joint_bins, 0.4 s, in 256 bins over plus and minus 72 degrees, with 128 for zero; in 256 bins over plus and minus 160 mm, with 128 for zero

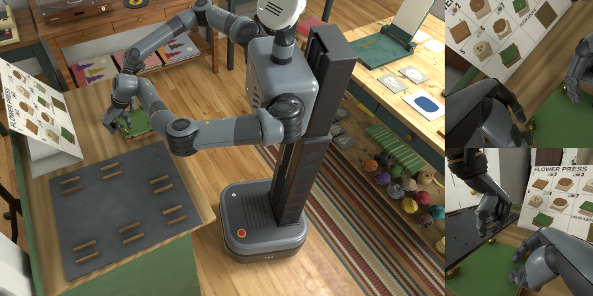R joints 56 75 -65 93 132 -38 -14, 598 -202 62, -20 54 -81, 88 46 9, 3, tips 17 33 124, 25 61 125, 6 44 75, -13 40 67. L joints 86 21 -83 77 65 -79 84, 619 -85 80, -23 3 -97, -97 -13 22, 12, tips 16 -15 124, 23 -43 115, 6 -44 75, -13 -40 67. Torso joints 647. Base. Camera 363 832 1046, -10 -62 -78, -99 15 0

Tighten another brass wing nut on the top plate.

128 128 128 128 128 128 128 42 128 127 128 128 128 128 128 128 128 128 128 128 127 123 133 140 134 95 193 32 128 128 128 128 128 128 128 128 128 128 128 128 130 128 128 128
